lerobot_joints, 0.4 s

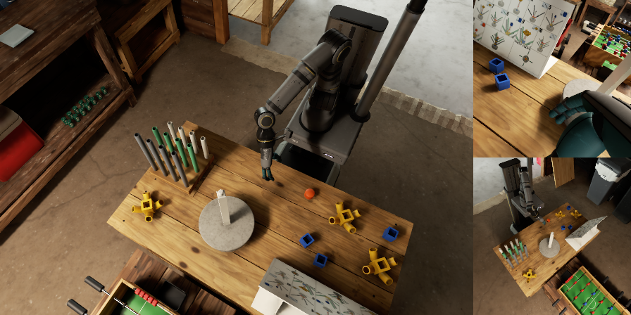R joints -10 1 -35 125 41 46 -44, 404 -39 917, -22 38 -90, 97 5 -22, 67, tips 13 0 104, 18 79 106, 3 79 105. Torso joints 478. Base. Camera 918 120 1918, -42 -27 -87, -49 87 -3
{"j1.pos": -10.4, "j2.pos": 0.9, "j3.pos": -34.7, "j4.pos": 125.3, "j5.pos": 41.2, "j6.pos": 46.4, "j7.pos": -44.2, "grip.pos": 83, "thumb_x.pos": 12.7, "thumb_y.pos": -0.2, "thumb_z.pos": 104.4, "index_x.pos": 17.7, "index_y.pos": 78.8, "index_z.pos": 105.8, "middle_x.pos": 3.5, "middle_y.pos": 79.2, "middle_z.pos": 105.3, "t1.pos": 477.6, "forward.pos": 0.0, "left.pos": 0.0, "turn_left.pos": 0.0}

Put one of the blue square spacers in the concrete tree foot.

{"j1.pos": -13.6, "j2.pos": 16.1, "j3.pos": -26.6, "j4.pos": 117.4, "j5.pos": 60.7, "j6.pos": 42.2, "j7.pos": -47.0, "grip.pos": 83, "thumb_x.pos": 12.9, "thumb_y.pos": 0.2, "thumb_z.pos": 105.1, "index_x.pos": 17.7, "index_y.pos": 78.9, "index_z.pos": 105.8, "middle_x.pos": 3.5, "middle_y.pos": 79.2, "middle_z.pos": 105.3, "t1.pos": 477.6, "forward.pos": 0.0, "left.pos": 0.0, "turn_left.pos": 0.0}
